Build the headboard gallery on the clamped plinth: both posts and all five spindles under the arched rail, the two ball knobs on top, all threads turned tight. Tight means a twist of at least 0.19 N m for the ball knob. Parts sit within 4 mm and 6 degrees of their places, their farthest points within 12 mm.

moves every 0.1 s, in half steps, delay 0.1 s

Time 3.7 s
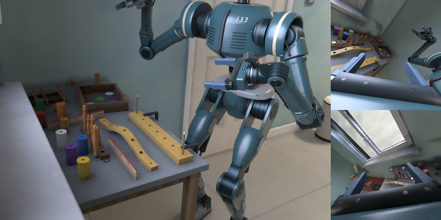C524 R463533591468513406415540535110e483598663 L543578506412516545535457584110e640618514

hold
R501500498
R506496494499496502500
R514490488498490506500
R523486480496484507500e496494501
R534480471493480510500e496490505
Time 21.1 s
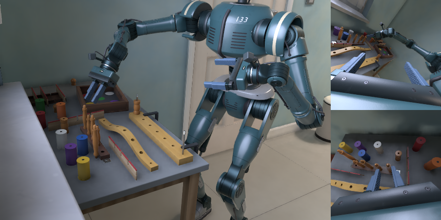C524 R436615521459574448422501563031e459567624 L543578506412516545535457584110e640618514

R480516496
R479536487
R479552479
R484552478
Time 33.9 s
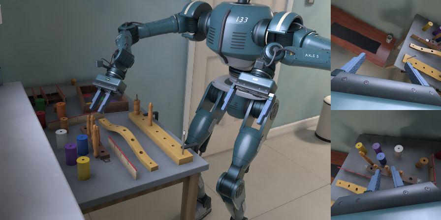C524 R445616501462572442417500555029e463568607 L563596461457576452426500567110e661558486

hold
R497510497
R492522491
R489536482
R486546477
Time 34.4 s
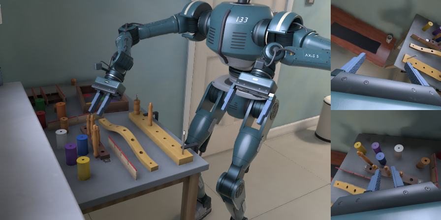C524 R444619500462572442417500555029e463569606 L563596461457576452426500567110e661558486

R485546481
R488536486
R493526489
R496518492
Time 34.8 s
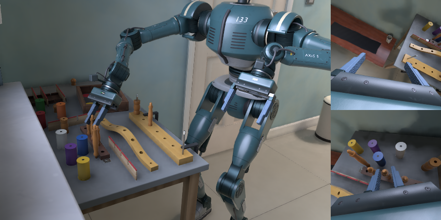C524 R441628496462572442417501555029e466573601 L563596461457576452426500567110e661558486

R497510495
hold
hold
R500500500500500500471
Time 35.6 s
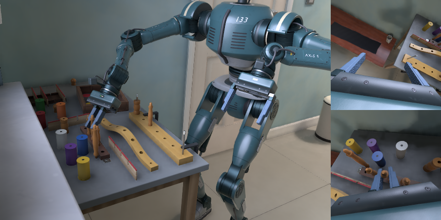C524 R441630495462572442417501555015e467574599 L563596461457576452426500567110e661558486

hold
R500498500
R500488500
R500474500
R504458501
R510446501
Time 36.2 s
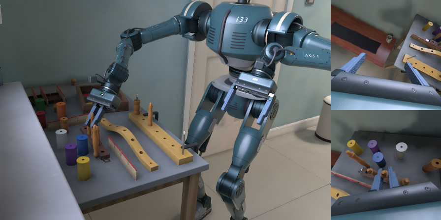C524 R441627495462572442417500555015e466573600 L563596461457576452426500567110e661558486

R523432501
R537424501500502500500
R562444503500506500500
R584472506501508498500
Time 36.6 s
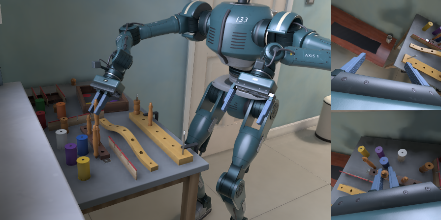C524 R446613495461572442417501556015e464567601 L563596461457576452426500567110e661558486

R597492505500508500500
R599500506500510500500
R601506507500510500500
R599506506500510500500
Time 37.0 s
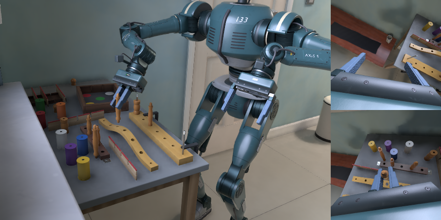C524 R466609496458572445421501561015e466567598 L563596461457576452426500567110e661558486

R599506506503510499500
R601504507503510499500
R601506507500510500500
R594512507500510500500
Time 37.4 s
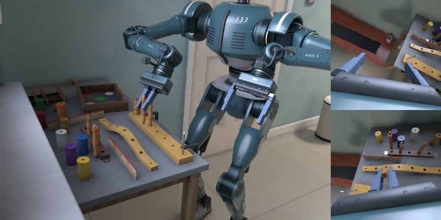C524 R487610498454572448426500567015e471570588 L563596461457576452426500567110e661558486

R570534505e535518463
R543556503e525524481
R521552500
R506534500
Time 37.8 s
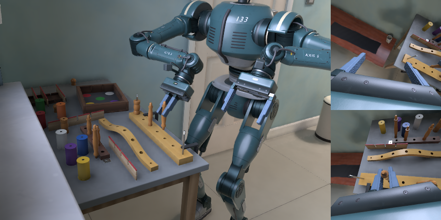C524 R503617499451572451429500570015e479574580 L563596461457576452426500567110e661558486

R502516501
R500504500
hold
hold
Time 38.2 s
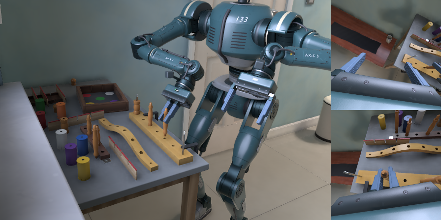C524 R504622499451572451429500570015e480576580 L563596461457576452426500567110e661558486

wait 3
R500506500
R501512498
R503516499
R500516500
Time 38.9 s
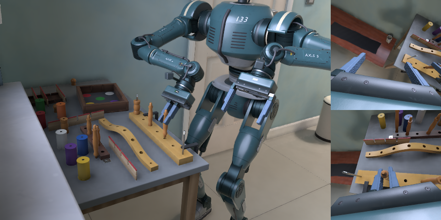C524 R504623499451572451429500570015e480577580 L563596461457576452426500567110e661558486

R499516502
R499518502
R500522500
R500524500
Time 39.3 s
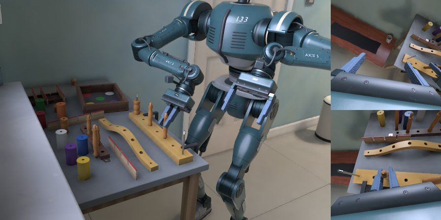C524 R504627499451572451429500570015e480578580 L563596461457576452426500567110e661558486

R500524500
R500526500
R500528500
hold
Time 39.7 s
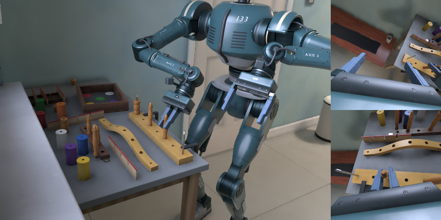C524 R504628499451571450429500570015e481579580 L563596461457576452426500567110e661558486

hold
R498522499
R498516499
R500508500
R500504500501500498514
R500502500 L501500498
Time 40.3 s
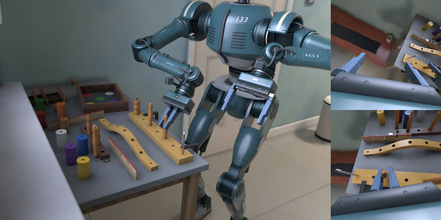C524 R504628499451572450429500570016e481579580 L563597461457576452426500567110e661558486

hold
hold
R500496500
R502486501
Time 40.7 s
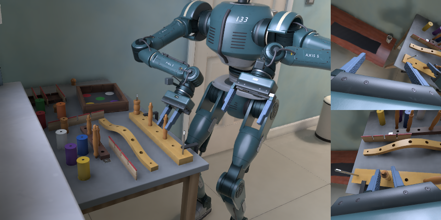C524 R504628499452572451429500570029e481579580 L563596460457576452426500567110e661558486

R503472503
R506448508
R503424511
R491408510
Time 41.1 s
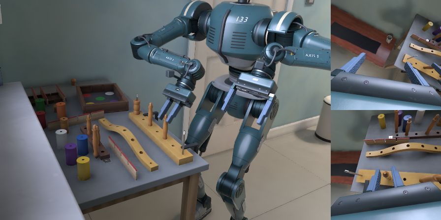C524 R505619500452572450429500570029e480576580 L563596460457576452426500567110e661558486

R472406508
R444428512
R420458515500498500500
R405492516500496500500
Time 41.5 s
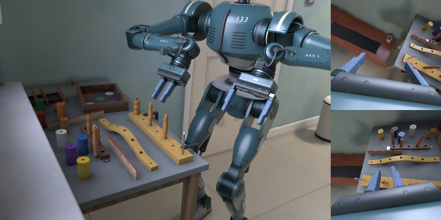C524 R496602503452572450429500570029e474567584 L563596460457576452426500567110e661558486

R402518517503494499500
R402532519503494499500
R400532519
R400532519500496500500
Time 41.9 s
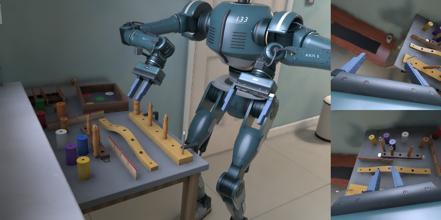C524 R475606507454573449426500567029e465566598 L563596460457576452426500567110e661558486

R400530519501494498500
R400530519501494498500
R402530517502496501500
R412536512502496501500
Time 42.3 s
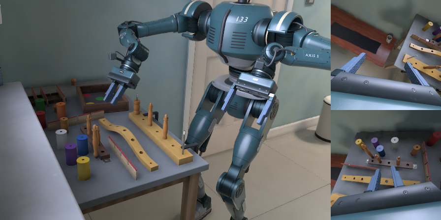C524 R453612511457574448423501564029e461567611 L563596461457576452426500567110e661558486

R427538506501496498500
R453534498
R477526493
R496514492 L500500500
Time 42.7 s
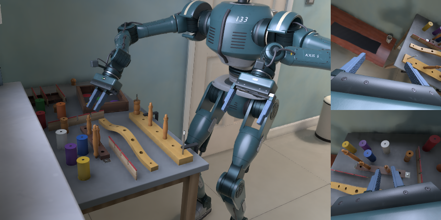C524 R439620511459575447422501562029e461569615 L563596461457576452426500567110e661558486

hold
R500500500
hold
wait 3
R497508497
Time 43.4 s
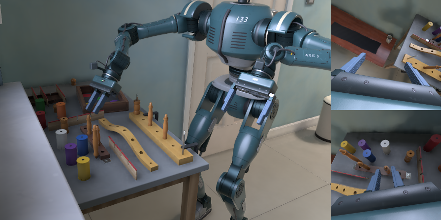C524 R439621511459574448422501563029e461570614 L563596461457576452426500567110e661558486

R494518492
R490534484
R485544481
R487542481
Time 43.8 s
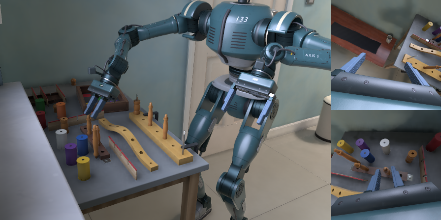C524 R437626508459574448422501563029e462572611 L563596461457576452426500567110e661558486

R490532486
R492522491
R495518494
R497510497
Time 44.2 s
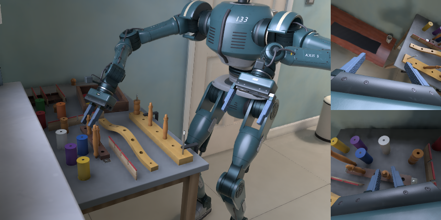C524 R435633506459575448422501563029e464575607 L563596461457576452426500567110e661558486

hold
hold
R500498500500500500471
R500500500
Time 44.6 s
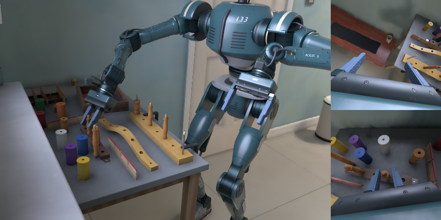C524 R435634505459574448422501563029e465576607 L563596461457576452426500567110e661558486

hold
hold
R500498500
R500488500
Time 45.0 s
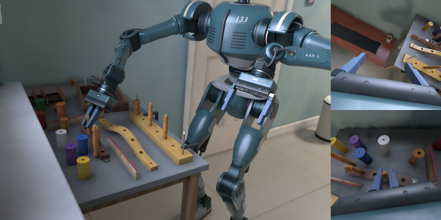C524 R435634505459574448422501563015e465576607 L563596461457576452426500567110e661558486

R500474500
R504456501
R508442507
R522426515
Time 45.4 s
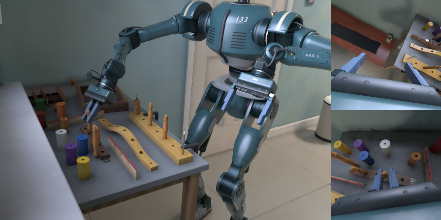C524 R435626506459574447422501563015e464573607 L563596460457576452426500567110e661558486

R538424525
R559448538500504500500
R579478550500506500500
R587498557500506500500e494498534
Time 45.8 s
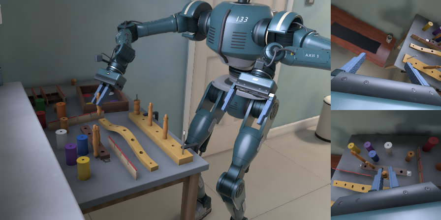C524 R446613512458574448423501564015e461568614 L563596461457576452426500567110e661558486

R588504559502506501500
R588506559503506499500
R588508559501508498500
R586508559500508500500
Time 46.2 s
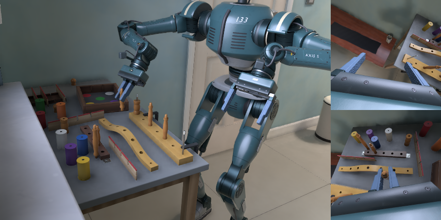C524 R465614525455574450426500567015e460568620 L563596461457576452426500567110e661558486

R585514556500506500500
R568536543
R544558527501502498500
R523556514
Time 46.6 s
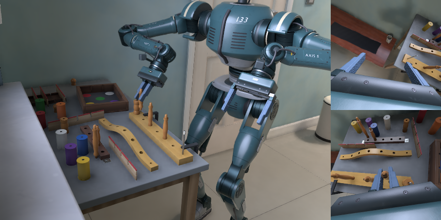C524 R481619536453574452429500570015e461573621 L563596461457576452426500567110e661558486

R509538505
R502518501
hold
hold
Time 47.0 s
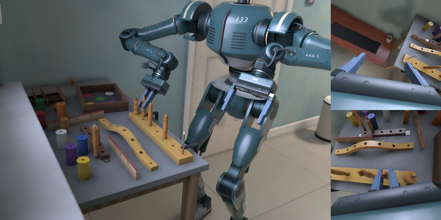C524 R483626537453574452429501570015e462577621 L563596461457576452426500567110e661558486

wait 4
R498506499
R498510499
R498514499502500501500
R500514500
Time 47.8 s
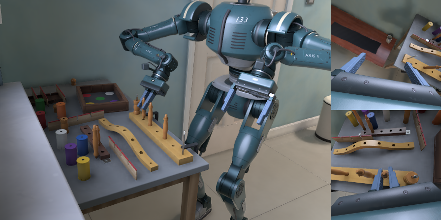C524 R482627537453574452429501570015e462578622 L563596461457576452426500567110e661558486

R500516500
R500518500
R500522500
R500526500
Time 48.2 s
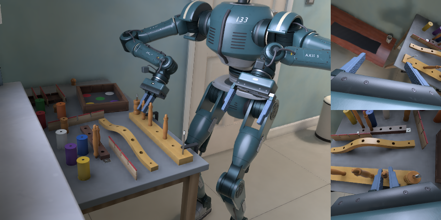C524 R482630537453574453429500570015e463579621 L563596461457576452426500567110e661558486

R500524500
R500526500
R500528500
hold
hold
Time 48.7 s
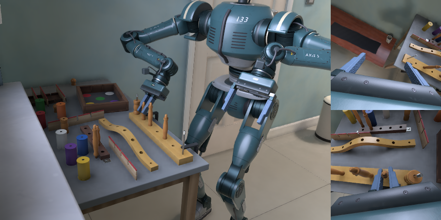C524 R482631537452574452429499570015e463580621 L563596461457576452426500567110e661558486

R500522500
R500516500
R500508500
R500504500501500498514
R500502500
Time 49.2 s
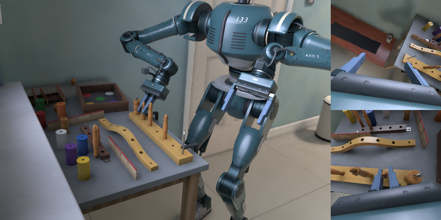C524 R482631537453574453429500570015e463580621 L563597461457576452426500567110e661558486

hold
hold
R500496500
R501486503
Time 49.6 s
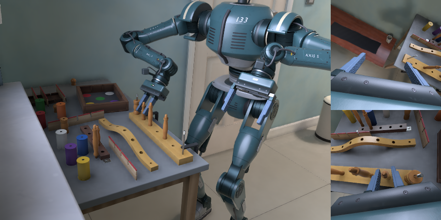C524 R482632537453575453429500570029e463580621 L563596461457576452426500567110e661558486

R505470504
R508442507
R510418509
R506406508e487452496
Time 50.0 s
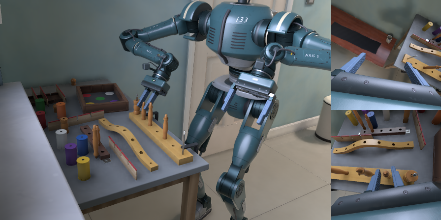C524 R483625538453575453429500570029e462577621 L563596461457576452426500567110e661558486

R501410503
R500432500
R500458500
R498480499
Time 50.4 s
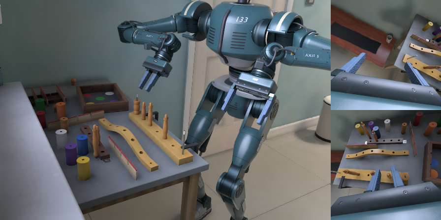C524 R484606539453575452429500570029e460568620 L563596461457576452426500567110e661558486

hold
hold
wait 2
B501500500
B510499504
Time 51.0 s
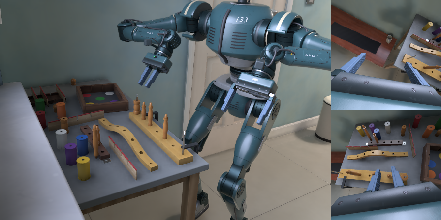C524 R484604539453575453429500570029e460567620 L563596461457576452426500567110e661558486

B525497511
B539495517
B545494519
B541495517
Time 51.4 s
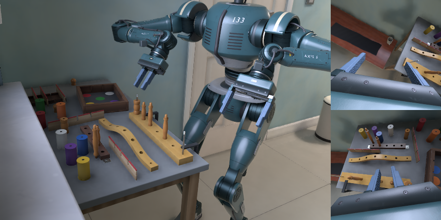C524 R479604530454574451427500568029e452567610 L560596454458576451424500565110e658558482

B528497512
B511499505
hold
hold
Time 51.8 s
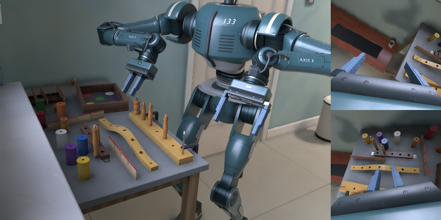C524 R471604516457575450424500565029e442567596 L555597444461577449421500562110e652558476

hold
hold
hold
hold
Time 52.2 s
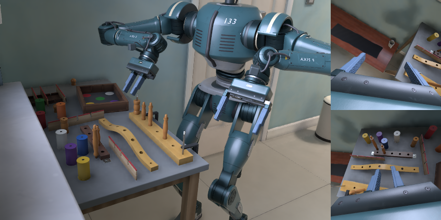C524 R472604517456575450424500565029e443567597 L556596445460576449421500562110e652558476

R497498492500498500500
R491496479500496500500
R479500455500490500500
R466506433500484500500
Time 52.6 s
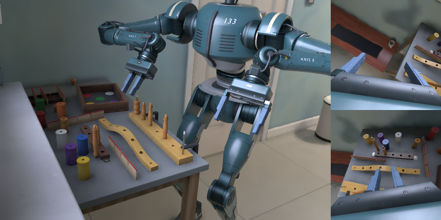C524 R471603514458575449423500564029e443566597 L556596445460576449421500562110e652558476

R457510417500480500500
R455510407499478502500
R453510405497478501500
R455512407498478499500
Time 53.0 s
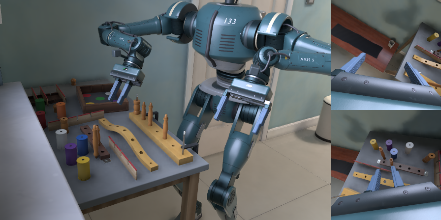C524 R461606496465575443414499552029e443566593 L556596445460576449421500562110e652558476

R460518416500482500500
R467524429499486502500
R479528453497490501500
R490526477
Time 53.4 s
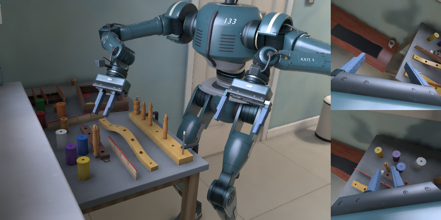C524 R453610479473575439409500541029e446567584 L556596445460576449421500562110e652558476

R497514492
hold
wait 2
R500502500
hold
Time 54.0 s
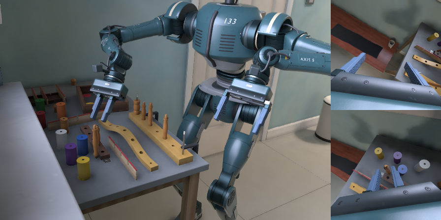C524 R452613477473574438408500540029e447569583 L556596445460576449421500562110e652558476

hold
hold
R498510495
R494522489
R490540481
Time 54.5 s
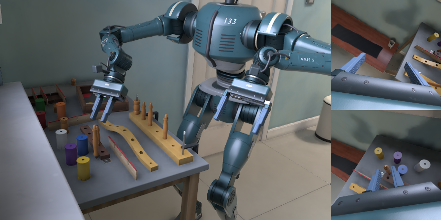C524 R452614477473574438408500540029e447569583 L556596445460576449421500562110e652558476

R490550475
R490546475
R492536482
R494526487
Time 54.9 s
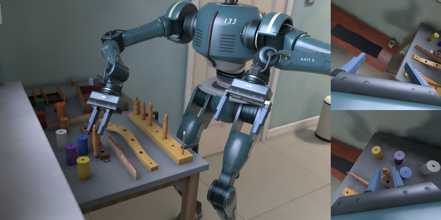C524 R450623472474574439408500540029e450573578 L556596445460576449421500562110e652558476

R497520490
R497512497
hold
hold
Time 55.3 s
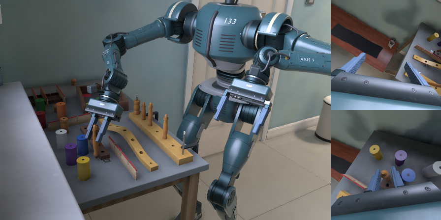C524 R449628470473574438408500540029e452575577 L556596445460576449421500562110e652558476

R500500500500500500471
hold
hold
hold
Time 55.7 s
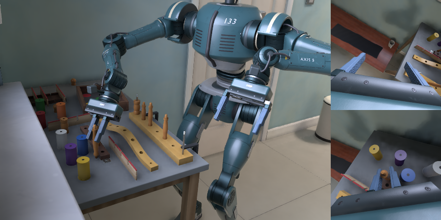C524 R449628470473574438408500540017e451575577 L556596445460576449421500562110e652558476

hold
hold
R500496500
R500488500
R500476500
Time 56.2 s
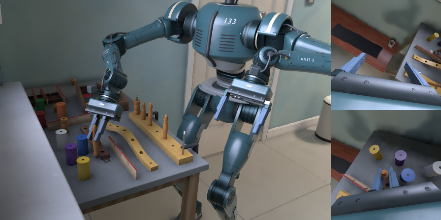C524 R449627470473574438408500540016e451575577 L556596445460576449421500562110e652558476

R504460501
R507444505
R516430515
R528424526502502501500
